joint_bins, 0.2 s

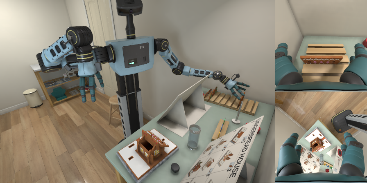R joints 107 81 -83 115 103 -110 -114, 383 -360 363, 0 0 -100, -86 50 0, 112, tips 19 -66 131, 19 66 131, -19 66 131, -19 -66 131. L joints 0 35 26 69 -114 27 -129, 536 637 99, 87 26 -42, 28 -96 0, 112, tips 19 86 119, 19 -86 119, -19 -87 119, -19 86 119. Torso joints 810. Base. Camera 929 -421 606, -80 40 -45, 48 87 -8

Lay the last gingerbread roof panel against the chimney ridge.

128 128 128 128 128 128 128 255 128 128 128 128 128 128 128 128 128 128 128 128 128 128 128 128 127 128 129 254 128 128 128 128 128 128 128 128 128 128 128 128 128 128 128 128
